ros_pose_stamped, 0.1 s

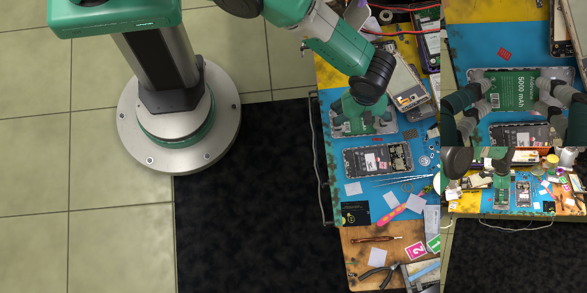R 363 554 24, 1 0 -100, 1 100 0, 57, tips 18 -36 146, 18 36 147, -18 36 147, -18 -39 147. Camera 814 364 1302, -31 -10 -95, 6 99 -12
pose: {position: {x: 0.3632, y: 0.5539, z: 0.0237}, orientation: {x: 0.005, y: 1.000, z: 0.002, w: 0.003}}
gripper: {position: 0.0569}
thumb: {thumb_x: 0.0184, thumb_y: -0.0364, thumb_z: 0.1462}
index: {index_x: 0.0184, index_y: 0.0365, index_z: 0.1466}
middle: {middle_x: -0.0184, middle_y: 0.0365, middle_z: 0.1467}
ring: {ring_x: -0.0184, ring_y: -0.0391, ring_z: 0.1467}

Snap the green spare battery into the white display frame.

pose: {position: {x: 0.3632, y: 0.5540, z: 0.0217}, orientation: {x: 0.005, y: 1.000, z: 0.002, w: 0.003}}
gripper: {position: 0.0422}
thumb: {thumb_x: 0.0184, thumb_y: -0.0064, thumb_z: 0.1372}
index: {index_x: 0.0184, index_y: -0.0085, index_z: 0.1286}
middle: {middle_x: -0.0184, middle_y: -0.0085, middle_z: 0.1287}
ring: {ring_x: -0.0184, ring_y: 0.0089, ring_z: 0.1287}
